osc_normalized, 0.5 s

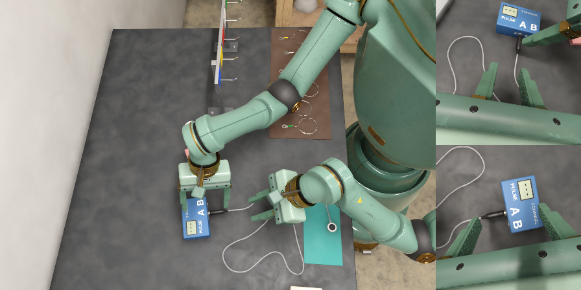R 627 -67 83, 30 32 -90, 90 -40 16, 88. L 531 9 87, 64 -29 -71, -42 -91 0, 33. Camera 641 189 931, -13 -40 -91, -86 50 -10

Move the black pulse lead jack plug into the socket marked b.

[0.239, 0.084, -0.238, 0.065, 0.215, 0.004, -0.60, 0.157, -0.173, 0.002, -0.011, -0.017, 0.002, 0.40]
